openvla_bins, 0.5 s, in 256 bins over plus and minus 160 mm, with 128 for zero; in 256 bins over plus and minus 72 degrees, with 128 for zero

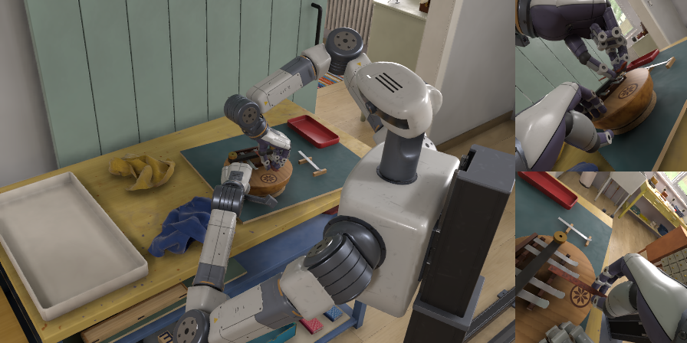R 40 -19 1488, -5 83 56, 90 -21 38, 6, tips 15 35 124, 24 56 126, 7 57 126, -10 42 57, -22 41 52. L -36 42 1491, 3 34 94, -13 93 -34, 30, tips 15 -24 124, 21 -69 125, 4 -69 125, -12 -70 122, -27 -72 109. Base. Camera 1748, 4 -83 -56

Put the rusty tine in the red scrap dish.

129 125 127 128 128 128 0 128 128 128 128 128 128 128 128 128 128 128 128 128 128 128 128 128 128 128 128 128 71 128 128 128 128 128 128 128 128 128 128 128 128 128 128 128 128 128 128
